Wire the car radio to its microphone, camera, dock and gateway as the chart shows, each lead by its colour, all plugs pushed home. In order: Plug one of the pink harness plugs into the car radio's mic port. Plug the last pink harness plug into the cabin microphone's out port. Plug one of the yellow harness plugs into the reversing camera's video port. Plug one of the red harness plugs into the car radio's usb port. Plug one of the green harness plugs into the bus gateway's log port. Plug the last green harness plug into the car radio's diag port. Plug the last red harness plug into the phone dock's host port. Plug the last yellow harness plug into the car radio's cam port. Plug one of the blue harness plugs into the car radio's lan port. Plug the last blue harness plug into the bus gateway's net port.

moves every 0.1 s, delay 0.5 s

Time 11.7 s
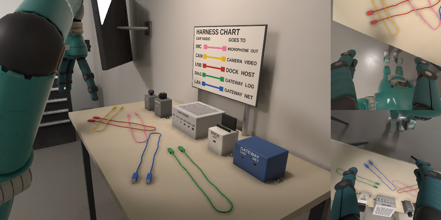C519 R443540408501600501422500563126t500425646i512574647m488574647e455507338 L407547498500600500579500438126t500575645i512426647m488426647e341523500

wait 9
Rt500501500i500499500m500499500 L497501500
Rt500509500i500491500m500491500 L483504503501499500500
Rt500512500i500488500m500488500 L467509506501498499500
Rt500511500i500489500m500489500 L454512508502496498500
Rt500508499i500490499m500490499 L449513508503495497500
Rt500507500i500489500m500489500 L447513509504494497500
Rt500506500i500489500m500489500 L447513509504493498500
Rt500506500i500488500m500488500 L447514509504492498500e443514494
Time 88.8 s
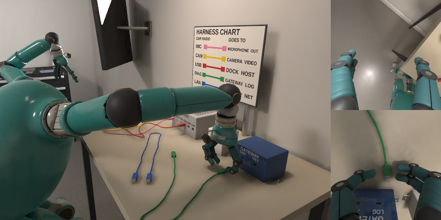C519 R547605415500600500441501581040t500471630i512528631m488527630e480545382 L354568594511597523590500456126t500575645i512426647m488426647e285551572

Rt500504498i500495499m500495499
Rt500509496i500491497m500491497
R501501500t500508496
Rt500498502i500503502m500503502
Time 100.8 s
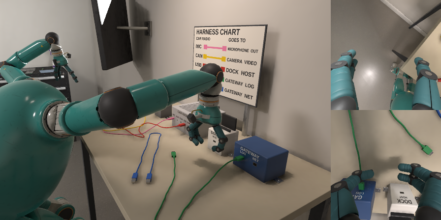C519 R534590425501600500432501574048t500467630i512532631m488532631e477543380 L354568594511597523590500456126t500575645i512426647m488426647e285551572

R481512515501470501500e502504499
R486510509501476501500e502504500
R491506506501483500500
R495503503500491500500
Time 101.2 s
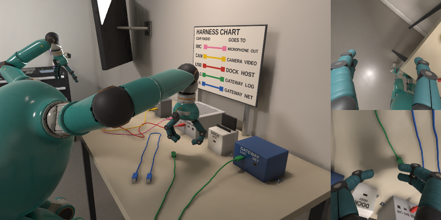C519 R518593437501600499409501541048t500467630i512532631m488532631e474542378 L354568594511597523590500456126t500575645i512426647m488426647e285551572

hold
hold
hold
hold
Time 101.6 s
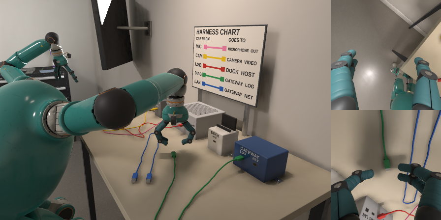C519 R510597443500600500400500502048t500467630i512532631m488532631e475543378 L354568594511597523590500456126t500575645i512426647m488426647e285551572

R501510496t500507500i500492500m500491500
R501519492500499500500t500511500i500489500m500489500
R501523492500498500500t500507500i500493500m500493500
R500522495t500504500i500495500m500495500
R500517498i500497500
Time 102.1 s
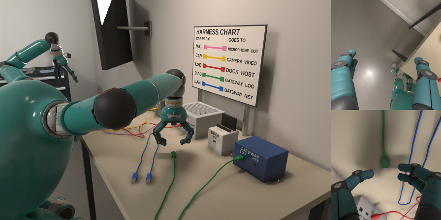C519 R510598443500600500400500497048t500467630i512532631m488532631e475543378 L354568594511597523590500456126t500575645i512426647m488426647e285551572

R500511499t500501500
R500505500t500502500
R500502500t500501499i500497499m500497499
Rt500504498i500496498m500496498
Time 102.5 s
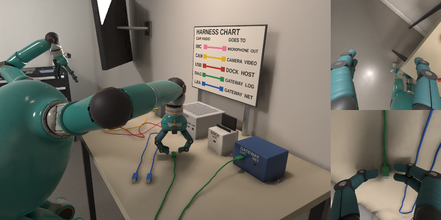C519 R510607441500600500400500495030t500476630i512523631m488523631e473543377 L354568594511597523590500456126t500575645i512426647m488426647e285551572

Rt500505497i500495498m500495498
Rt500504499i500496499m500495499
Ri500497500
Rt500502500i500497500m500497500
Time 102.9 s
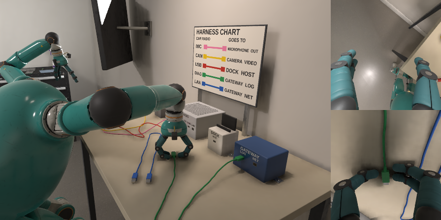C519 R510609440501600500400501495027t500477630i512521631m488521631e473542377 L354568594511597523590500456126t500575645i512426647m488426647e285551572

Rt500502500i500497500m500497500
Rt500503500i500497500m500497500
Ri500497500m500497500
Rt500503499i500497500m500497500
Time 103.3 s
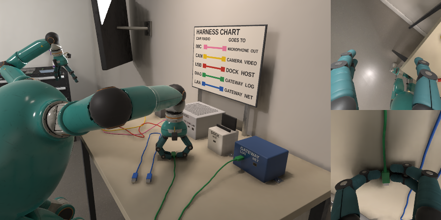C519 R510610440501600500400501495017t500482627i512516629m488516629e473542377 L354568594511597523590500456126t500575645i512426647m488426647e285551572

Rt500503499i500497500m500496500
Rt500504499m500496499
Ri500498500m500495499
Rt500504499
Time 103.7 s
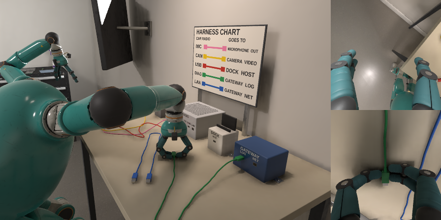C519 R510610440501600500400501495013t500483628i512513629m488513629e473542377 L354568594511597523590500456126t500575645i512426647m488426647e285551572

Ri500498500
R500499500m500495499
R500497500t500504498i500497499
R500493500
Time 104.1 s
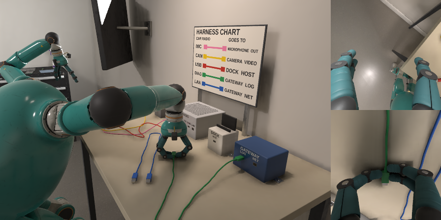C519 R510609440501600500400501495010t500485628i512510629m488513630e473542377 L354568594511597523590500456126t500575645i512426647m488426647e285551572

R500490500
R500487500
R500484500
R500483500e501503499
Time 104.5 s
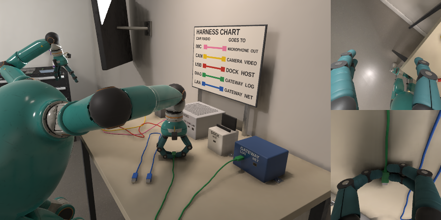C519 R510609440500600500400500495010t500485629i512510630m488513631e473542377 L354568594511597523590500456126t500575645i512426647m488426647e285551572

R500484500
R501488500
R500493500
R500497500
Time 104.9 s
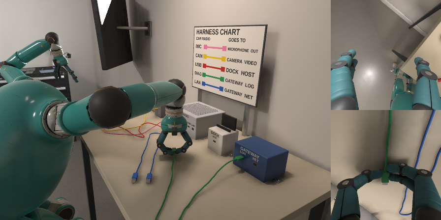C519 R510604440501600500400501495009t500485629i512509630m488512631e472542376 L354568594511597523590500456126t500575645i512426647m488426647e285551572

hold
hold
hold
hold
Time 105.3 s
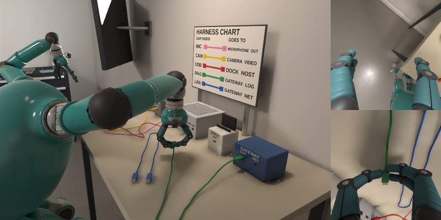C519 R510598440500600500400500495009t500485629i512509630m488512631e472543376 L354568594511597523590500456126t500575645i512426647m488426647e285551572

hold
hold
hold
hold
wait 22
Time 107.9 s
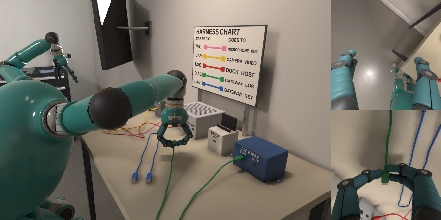C519 R510598440500600500400500495009t500485629i512509630m488512631e473543376 L354568594511597523590500456126t500575645i512426647m488426647e285551572

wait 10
R500493510500502501500
R500487521500507501500t500506497i500497498m500493497
R501485534499520502500i500496498
R501487543498532504500
R501493549499538505500
R502499550499540505500
R504504546500540504500
R507508541501537504500
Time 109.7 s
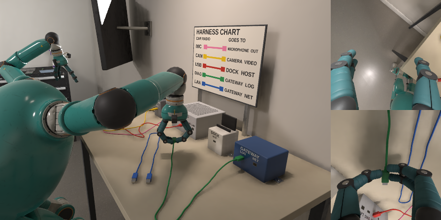C519 R510595445500600500400500500009t500485629i512509630m488512631e476544379 L354568594511597523590500456126t500575645i512426647m488426647e285551572

R510512530501526503500
R513514520501513501500e508505515
R512512511501505500500
R508508507
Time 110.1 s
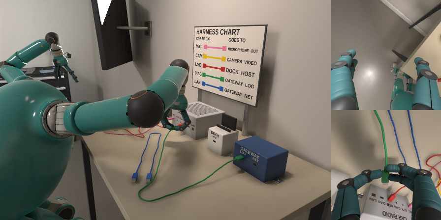C519 R510592465492600500414493550009t500485629i512509629m488512631e492550396 L354568594511597523590500456126t500575645i512426647m488426647e285551572

R504505503
hold
hold
hold
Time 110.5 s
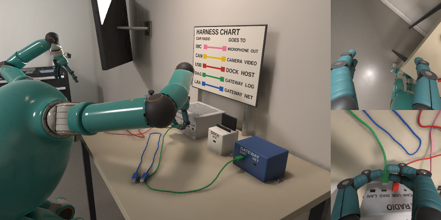C519 R514596479489599505440489579009t500485629i512509629m488512631e499554406 L354568594511597523590500456126t500575645i512426647m488426647e285551572

hold
hold
hold
hold
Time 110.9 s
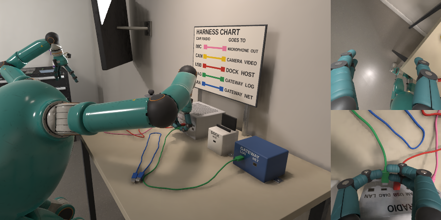C519 R516599480489599506441489580009t500485629i512509629m488512631e500555408 L354568594511597523590500456126t500575645i512426647m488426647e285551572

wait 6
R504497501499500501500
R507495503499501502500
R507498504499501501500
R505503504
R503505502
R503505502
R503503503
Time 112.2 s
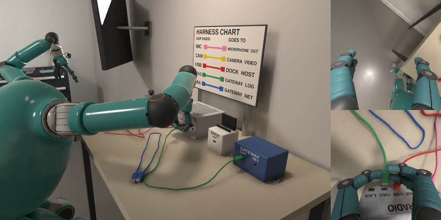C519 R517598480488599505441489580009t500485629i512509629m488512631e500555409 L354568594511597523590500456126t500575645i512426647m488426647e285551572

R504502503
R505501503
R505501503
R505501503
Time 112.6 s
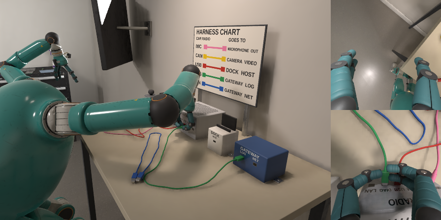C519 R519598482487599504442489580009t500485629i512509629m488512631e501556411 L354568594511597523590500456126t500575645i512426647m488426647e285551572

hold
hold
hold
R505501504t500509496i500495498m500492496
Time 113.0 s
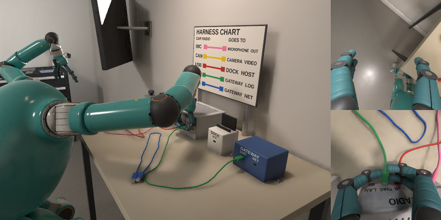C519 R520598482487599504442489580009t500485629i512509629m488512630e501556412 L354568594511597523590500456126t500575645i512426647m488426647e285551572

R507501505m500491496
hold
Rt500509495i500494497
R504502503
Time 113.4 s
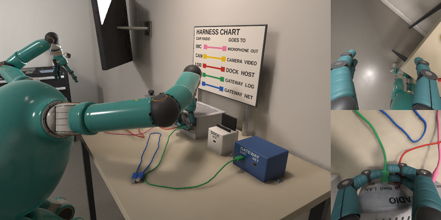C519 R520598482487599504441489580009t500484629i512509629m488512631e501556412 L353568594511597523590500456126t500575645i512426647m488426647e285551572

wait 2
R506502504
R507501505
R508501506
R509502506
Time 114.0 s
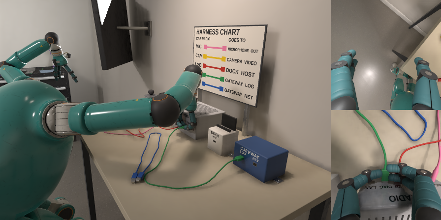C519 R521598483487599504441489580009t500485629i512509630m488512631e502556413 L353568594511597523590500456126t500575645i512426647m488426647e285551572

hold
R506502504
hold
hold
R503502502
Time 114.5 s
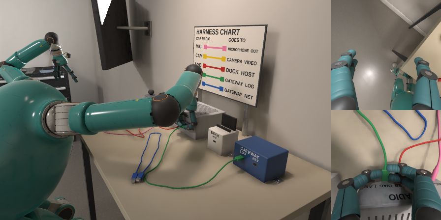C519 R522598484487599504441489580009t500484630i512509630m488512631e502557414 L353568594511597523590500456126t500575645i512426647m488426647e285551572

R501502501t500507496i500496498m500493497
R500502501t500503499i500498499m500498499
Rt500499500i500501500m500501500
R501502501t500498500i500502500m500502500
Rt500496500i500504500m500504500
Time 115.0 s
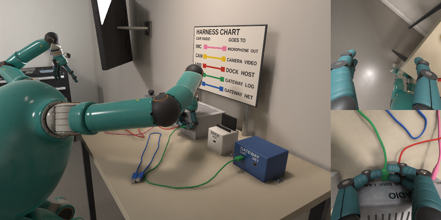C519 R522598484487599504441489580009t500484630i512509630m488511631e502557414 L353568594511597523590500456126t500575645i512426647m488426647e285551572

Rt500496499i500505500m500505500
Ri500509501m500507501
Rt500499500i500509501
Rt500501500i500505501m500507502
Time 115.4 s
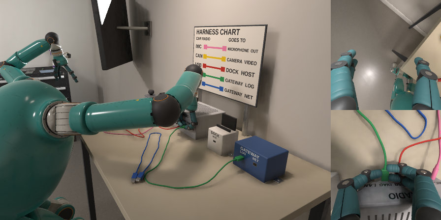C519 R522598484488599505442489580011t500483630i512509630m488512630e502556414 L354568594511597523590500457126t500575645i512426647m488426647e285551572

Ri500501500m500507502
Rm500507503
hold
hold
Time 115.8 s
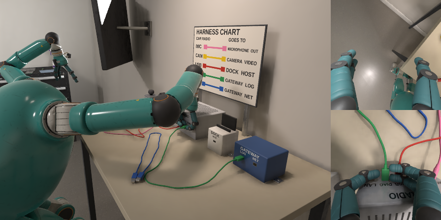C519 R522598484488599505442489580020t500479629i512517630m488515629e502556414 L354568594511597523590500456126t500575645i512426647m488426647e285551572

R499498501m500506504
R498493501t500496500i500504500m500511504
R492486500t500487501i500513500m500521502
R483482500t500487500i500513500m500520500
R469484505m500508499
R458489513m500499499
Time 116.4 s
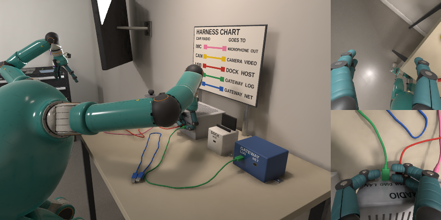C519 R522598483488599505442489581020t500481629i512518631m488517629e502556414 L354568594511597523590500456126t500575645i512426647m488426647e285551572

R453495518500497500500m500495499
R452499520500493500500
R452500521500486500500e505498522
R452500522500480500500
